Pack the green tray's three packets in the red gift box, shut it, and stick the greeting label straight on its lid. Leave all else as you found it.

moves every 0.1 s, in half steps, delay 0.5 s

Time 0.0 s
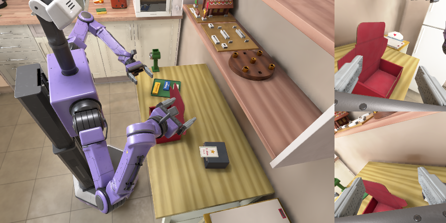C550 R523637360563529572570520431094e458697300 L479685454559507420420499441094e383649543

hold
R500494500 L500494500
R500482500e500482500 L500482500e500482500
R500464500e500464500 L500464500e500464500
R500446500e502446500 L500446500e498448500
R498436500e504438498 L498436500e496442500
R498436500e504438498 L498436500e496442500
R500438500e502440498 L500438500e498442500
R500442500e500444500 L500444500e500442500
R500446500e500446500 L500446500e502444500
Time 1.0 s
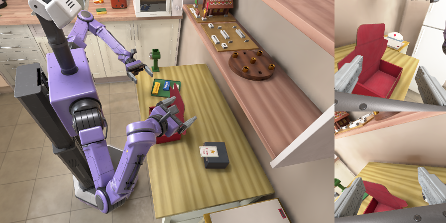C550 R523633360563529572570520431094e458692300 L480680454559507420420499441094e383645543

R500454500e496454502 L500454500e502448500
R500470500e492470505 L500468500e504462502
hold
hold
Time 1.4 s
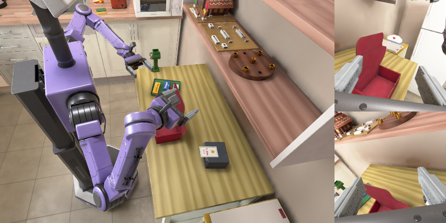C550 R523622360563529572570520431094e459682300 L479669454559507420420499441094e383635543

hold
L500500500
hold
hold
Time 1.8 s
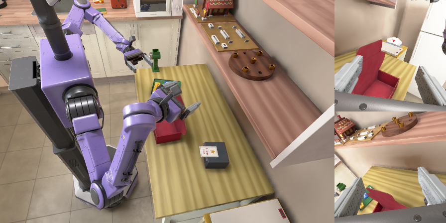C550 R523616360563529572570520431094e458676300 L479663454559507420420499441094e383628543

B500500498
B498500489
B495500473
R498500496 B491500455
L497498494 B489501440
B487501430
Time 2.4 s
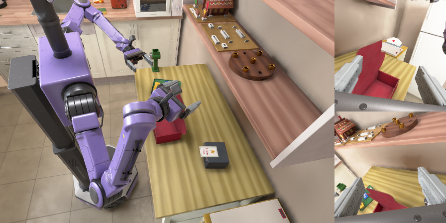C550 R523616360563529572570520431094e458676300 L479663454559507420420499441094e383628543

R497498495 L499498496 B486501425
B486501427
B487501431
B489501441
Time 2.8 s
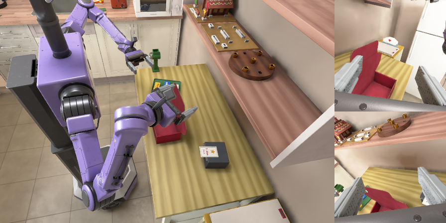C550 R517616348569529566564520425094e443676293 L481664446552507415415498447094e395628542

R501500502 B491500454
R502500504 B494500471
R505500504 B497500487
R506500506 L503502505
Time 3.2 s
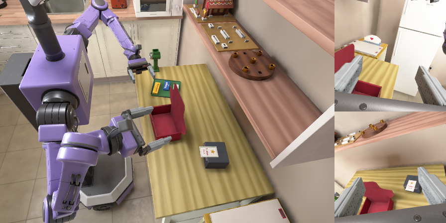C550 R496616322581529551547520414094e413676283 L482663424534507406406499466094e418628537

hold
hold
hold
L497498499
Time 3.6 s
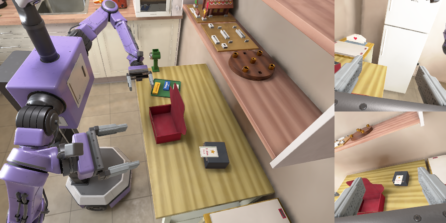C550 R482616309586529541537520409094e399676281 L480663413523507403403499477094e427628533

hold
hold
hold
hold
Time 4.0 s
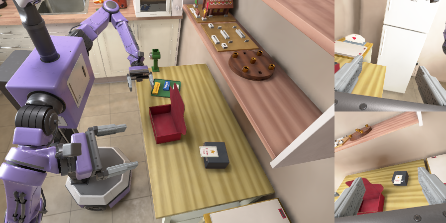C550 R483616310586529541537520409094e399676281 L480664413523507403403499477094e427628533

hold
E503500
E520499
E550498
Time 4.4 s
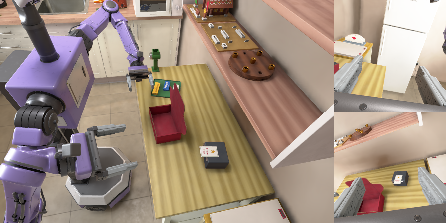C550 R483616310586529541537520409094e399676281 L480663413523507403403499477094e427628533

E586497
E615496
E629496
E624496
E602497
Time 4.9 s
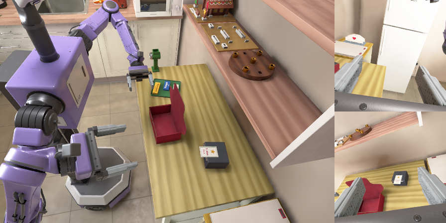C550 R483616309586529541537520409094e399676281 L480663413523507403403499477094e427628533

E567498
hold
hold
hold
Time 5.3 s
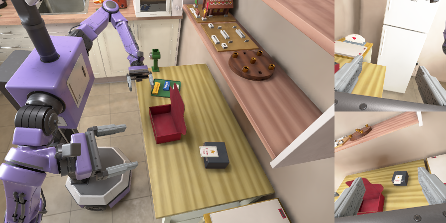C550 R483616310586529541537520409094e399676281 L480663413523507403403499477094e427628533

hold
hold
hold
R493502496506498493500
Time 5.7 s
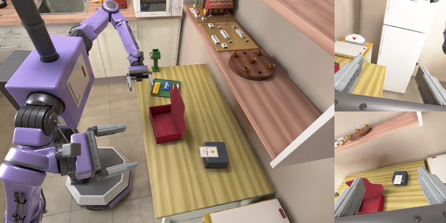C550 R483616310586529541537520409094e399676281 L480663413523507403403499477094e427628533

R482506491514496485500
R465512484528492472500
R450516476538488460500
R441518472546486452500
R436518468549484449500
R434518468549484449500
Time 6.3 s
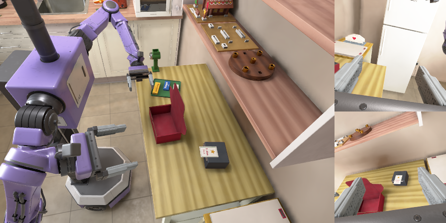C550 R482616309587525543538521410094e399679283 L480663413523507403403499477094e427628533

R432520467549484449500
R433520465549484449500e531554637
R429522462549484449500e536538628
R430522460549482449500e539524616
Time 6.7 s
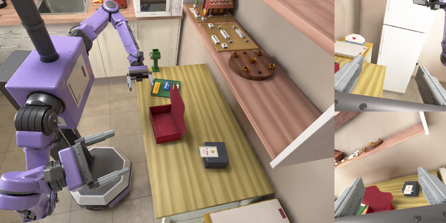C550 R474619305586498550548530418094e400699302 L480663413523507403403499477094e427628533

R430520460547484448500e544512605
R442518468541486457500
R455514475529490469500
R473508484517494482500
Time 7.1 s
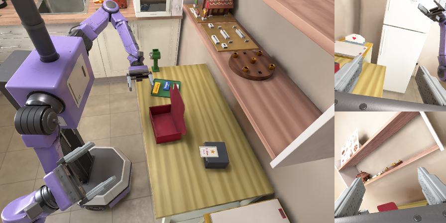C550 R463622300576460551564534432094e405709325 L480663413523507403403499477094e427628533

hold
R497500497503498497500
R500500500
hold
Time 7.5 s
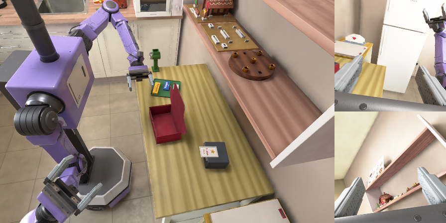C550 R452626294555428542579530447094e412711340 L480663413523507403403499477094e427628533

hold
R498500499
R495498497499504498500
R490496491497508497500e518496501
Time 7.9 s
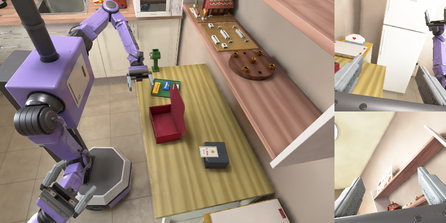C550 R450626292552424540581529449094e413710342 L480663413523507403403499477094e427628533

R481494485495516495500e534492503
R473494478496524493500e553488504
R462494471497532489500e564482507
R454498463499538487500e578474509
R447504457504542486500e591464510
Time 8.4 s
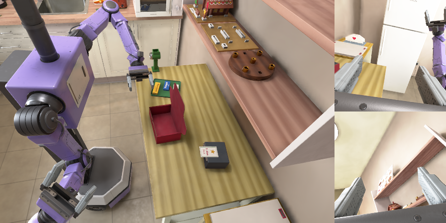C550 R450626292552424540581529449094e413710342 L480663413523507403403499477094e427628533

R444516454509544488500e600454513
R443528451516546488500e608442515
R445540452524546488500e612430516
R448554455533544486500e611416518
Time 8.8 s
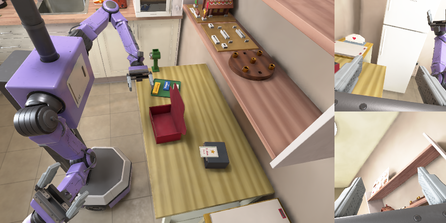C550 R445625289554423534574524437094e423708343 L480663413523507403403499477094e427628533

R457570461541538486500e609404519
R469584471550530484500e604390522
R484592481554520484500e594382521
R500596494559510481500e583376522
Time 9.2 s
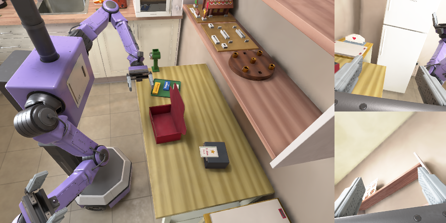C550 R436628281555418516558523421094e440699345 L480663413523507403403499477094e427628533

R517596507560502479500e571372521
R532590519560494477500e558372524
R546580531556488476500e546374523
R554568539552482475500e534380521
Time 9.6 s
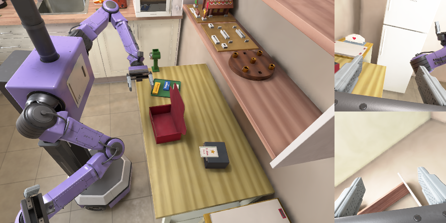C550 R429640275548414484542538418094e457682349 L480663413523507403403499477094e427628533

R558556545549480474500e521388520
R558542545542478476500e513402520
R554530544535480478500e507414514
R546520537528482483500
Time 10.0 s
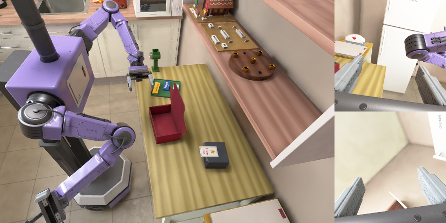C550 R431655276537419454547559434094e468661353 L480663413523507403403499477094e427628533

R535512530521486485500
R522508518513490489500
R512504509
R505502503
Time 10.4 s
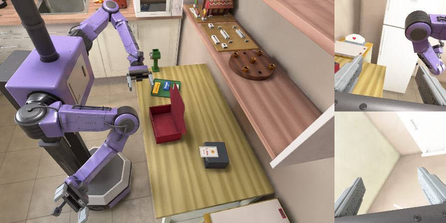C550 R441665283532429437562566458094e471644356 L480663413523507403403499477094e427628533

hold
hold
hold
hold
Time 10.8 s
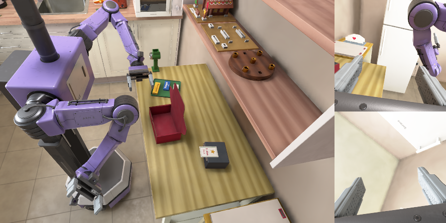C550 R447667288531434431571564471094e471637358 L480663413523507403403499477094e427628533

L506504502502496499500
L517512505507492496500
L534526511515484492500
L551542520524476488500
L561560533535468487500
L567578551545464485500
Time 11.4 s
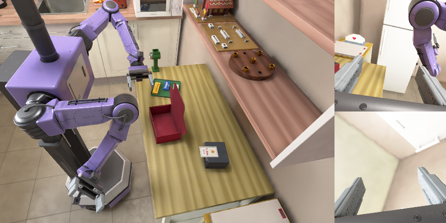C550 R447667288531434431571564471094e470637358 L480663413523507403403499477094e427628533

L563594573557466488500
Re502500501 L554606593566470493500e465548513
Re502500501 L537612607570476500500e461538512
L518614617573482507500e458536511
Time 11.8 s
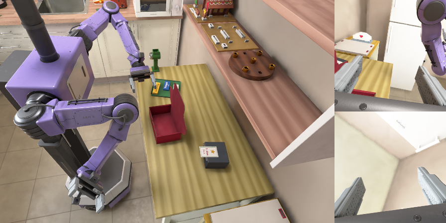C550 R447667288531434431571564471094e470637358 L487669416535516408406508466094e426631534

L497608617571490515500e460524510
L482594611564498517500e463518507
L473576594553502518500e472510505
L472556571539504517500e476508504
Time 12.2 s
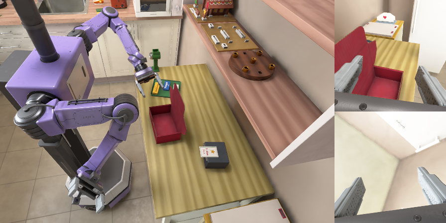C550 R447667288531434431571564471094e470637358 L496685429551543426414526456094e421640536

L479536546526504511500
hold
hold
L499500502
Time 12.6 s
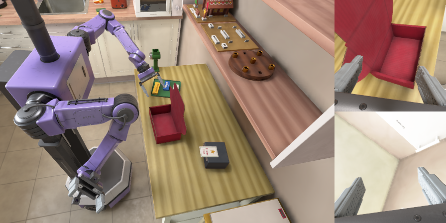C550 R447667288531434431571564471094e470637358 L496700446550568446414534462094e415643538

hold
hold
L500500500
R502504501506500500500e501488490 L499500502499500502500
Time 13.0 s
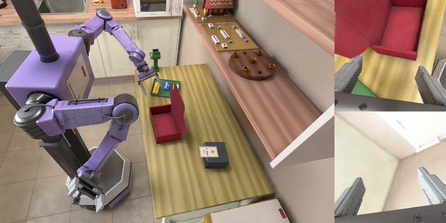C550 R447667288531434431571564471094e470637358 L492706453544578456411533469094e413644538

R506512500515504498500 L498502506
R515526500528510495500 L496502514501504504500
R523542500544518491500 L494504523500506506500
R532556504555522490500 L492506537502510509500
R537562508563524490500 L491508549503512511500
R542564513565524489500 L492508560505516514500
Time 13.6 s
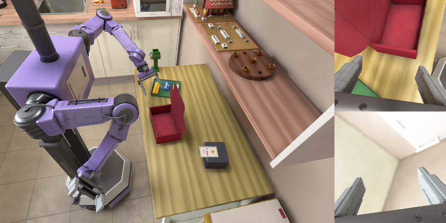C550 R447667288531435430571564472094e471635357 L492706454544578456411533469094e413644538

R543562516567524489500 L494508569506518516500
R548560523567524489500 L497512574505520518493
R550558528567524489500 L501514575505520518500
R555556535567522491500e455456390 L504518576505520518482
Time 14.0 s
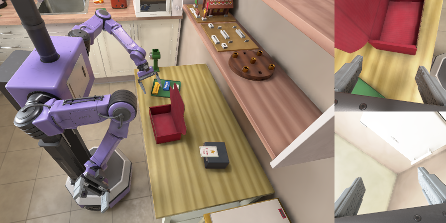C550 R451674289521453414572567481094e469621348 L491707458540580455409530473094e410643539

R559552543567522491500 L506522576505520518500
R563548550567522491500 L507526574505520520489
R569544560567522491500 L508532570503520519500
R574536570567522491500 L511538567502522517490
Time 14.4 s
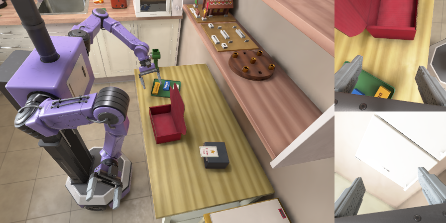C550 R458685292505488401574567496094e464607333 L490709469528584454404522483087e407642539

R580530580568522494500 L514546562498522516500
R586522588568520494495 L515550554496522514494
R590516597568520495500 L513552543493520511500
R592508604565520497485 L512548532492518508500
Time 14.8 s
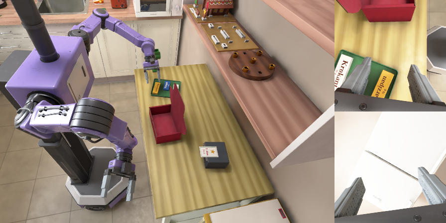C550 R469694300491530405579560512094e457604316 L491713483511588454401510496065e410642539

R593502608561518498500 L510542523492516506500
R592496612559518497490 L508534517495512505500
R591490614556516499500 L506524510496508501500
R589484615556516499489 L503514505
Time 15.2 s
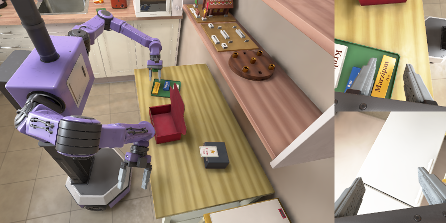C550 R481698312483560422583552522089e453607306 L493720492499588452400503507049e418644537

R587482615556516501500 L501508502498502499500
R587480617556518501488
R588478619558518499500
R588478619563518498489
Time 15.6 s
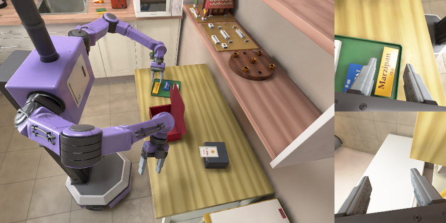C550 R499698332477585453587540530069e456613307 L495727496491585448401500516049e424647535

R583480614567518497500
R578484604569518498491
R568490593569518496500
R561496583569518496500
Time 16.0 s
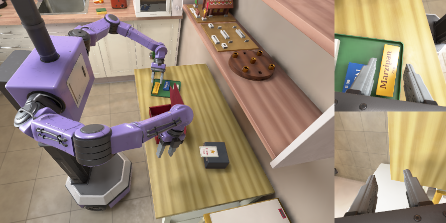C550 R511694348475595480589531532046e462619313 L495728496491585447401500517049e424647535

R552502570569518496500
R541504555561516496500
R531506539549514495500
R518506526534510497500
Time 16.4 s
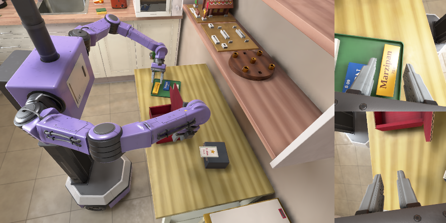C550 R525690366476595518593518532026e466627317 L495728496491585447401500517049e424647535

hold
hold
hold
hold
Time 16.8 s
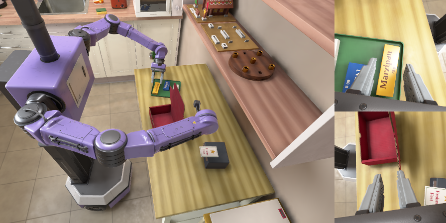C550 R534690377482583553596504527026e467637317 L495728496491585447401500517049e424647535

hold
hold
hold
L499510496
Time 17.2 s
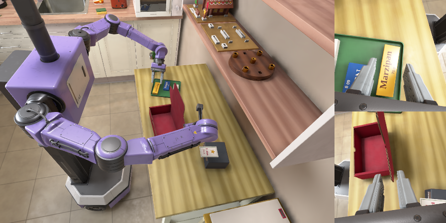C550 R536690379485576563597500524026e466640316 L495728496491585447401500517049e424647535

L498522493e503516497
L497540489e503522495
L497552489502500501497e510522492
L496552491
L497544495500500500497
L499526498
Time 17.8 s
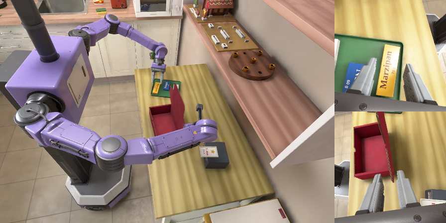C550 R536690379484576563597500524026e466640316 L495729496491585447401500517049e425648534

L500512500501500498497
hold
L500500500500500500497
hold
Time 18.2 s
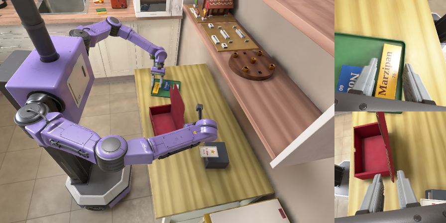C550 R536690380484576563597500524026e466640316 L495737494491585448401499517043e427651533

L500500500500500500497
hold
L500500500500500500497
L499494498
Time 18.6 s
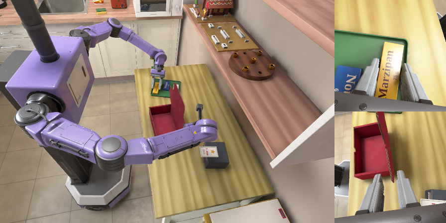C550 R536690380484576563597500524026e466640316 L495739494491585448401500517037e427652533

L500482494
L502458484500498500500
L504432468500494500500
L507420444500484500500
L508428415500470500500
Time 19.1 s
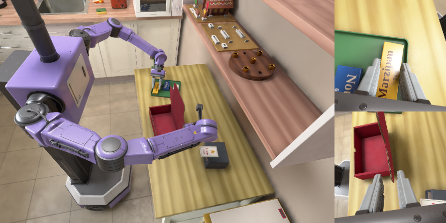C550 R536690379484576563597500524026e466640316 L495739494491585448401500517036e427652533

L510442395500460500500
L511452381500454500500
L515460376500456500500
L518464370498460499500
